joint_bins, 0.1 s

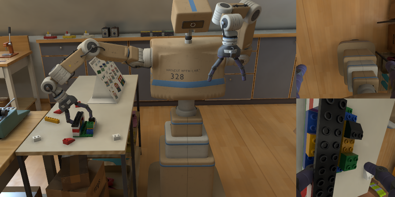R joints -49 129 -4 59 -41 83 -2, 330 -538 71, -12 55 -82, -19 80 57, 63, tips 0 -41 147, 0 38 146. L joints 155 -1 -128 77 -73 67 -114, 388 128 293, 0 0 -100, 0 -100 0, 126, tips 0 75 146, 0 -74 147. Torso joints 374. Base. Camera 1529 -171 666, -93 -4 -38, -3 100 -3

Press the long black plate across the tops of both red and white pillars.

126 129 126 124 130 132 128 133 128 129 128 128 128 128 128 128 128 128 128 128 128 255 128 128 128 128 128 128 128 128 128 128
